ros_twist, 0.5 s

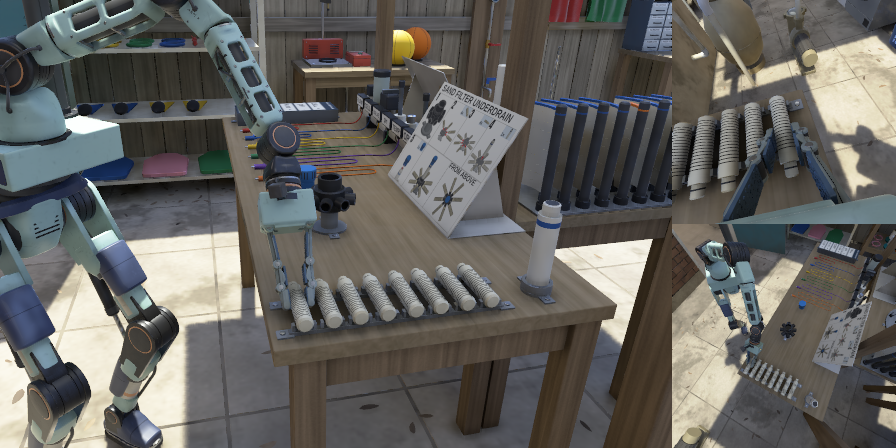R 688 12 31, 45 -46 -77, -72 -70 -1, 26. Base. Camera 1142 -644 534, -46 79 -42, 86 51 2

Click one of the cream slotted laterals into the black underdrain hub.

twist: {linear: {x: 0.001, y: 0.022, z: 0.065}, angular: {x: -0.02, y: -0.01, z: 0.02}}
gripper: {position: 0.000}
cmd_vel: {linear: {x: 0.000, y: 0.000}, angular: {z: 0.000}}
